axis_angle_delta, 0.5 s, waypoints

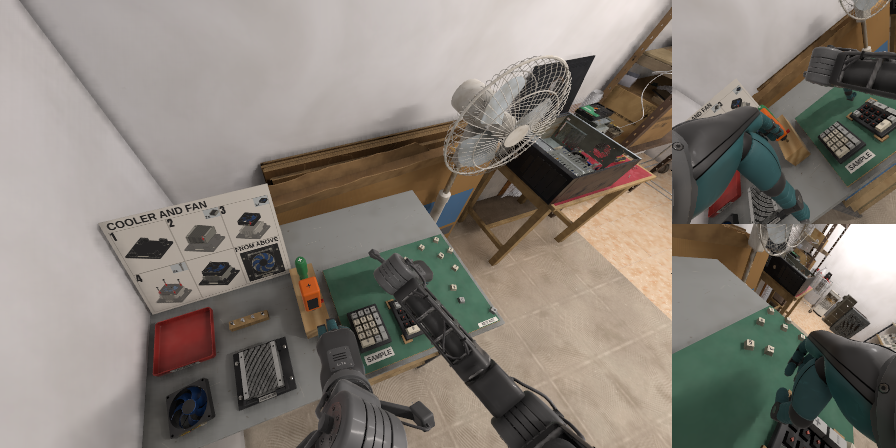R 506 -307 47, 1 -1 -100, 27 -96 1, 10, tips 17 29 107, 17 65 108, 6 43 74, -10 40 66. L 314 -52 248, 0 0 -100, -100 0 0, 96, tips 15 12 123, 21 -106 124, 4 -106 125, -13 -107 122. Base. Camera 231 -17 799, 57 -14 -81, -23 -97 0

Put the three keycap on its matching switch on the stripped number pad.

right position: 4.4 -5.7 -0.7; rotation: 0.00 0.02 1.00 15.5; gripper: 1.1; thumb: 0.0 0.0 0.1; index: 0.0 0.0 0.0; middle: 0.0 0.0 -0.1; ring: 0.0 0.0 0.0
left position: 0.0 0.0 0.0
base: 0.1 0.0 0.0
